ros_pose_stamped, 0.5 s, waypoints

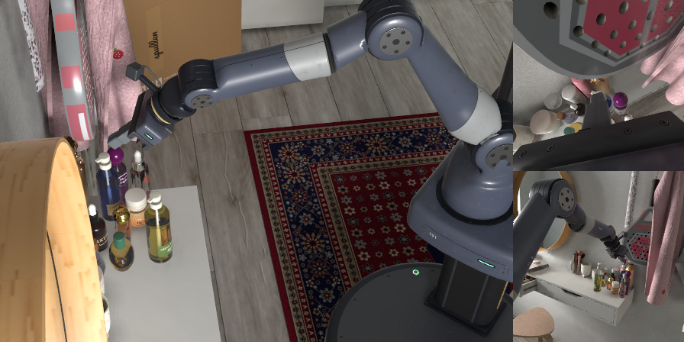R 517 -558 207, 37 -63 -69, -86 -51 1, 0. Camera 1314 313 1309, -58 -40 -71, -58 81 2
pose: {position: {x: 0.5174, y: -0.5582, z: 0.2065}, orientation: {x: 0.799, y: -0.453, z: 0.342, w: 0.200}}
gripper: {position: 0.0000}

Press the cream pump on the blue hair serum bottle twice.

pose: {position: {x: 0.5310, y: -0.5817, z: 0.1835}, orientation: {x: 0.798, y: -0.452, z: 0.344, w: 0.200}}
gripper: {position: 0.0011}
